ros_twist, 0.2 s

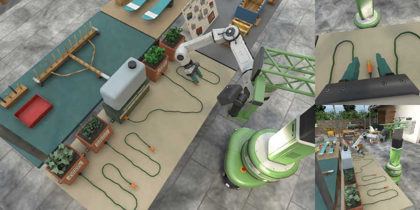R 648 -185 76, -67 14 -73, 20 98 0, 48. Base. Camera 646 782 1386, 14 -46 -88, -95 -30 0

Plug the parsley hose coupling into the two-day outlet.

twist: {linear: {x: 0.022, y: -0.005, z: -0.047}, angular: {x: 0.00, y: 0.00, z: 0.00}}
gripper: {position: 0.032}
cmd_vel: {linear: {x: 0.000, y: 0.000}, angular: {z: 0.00}}
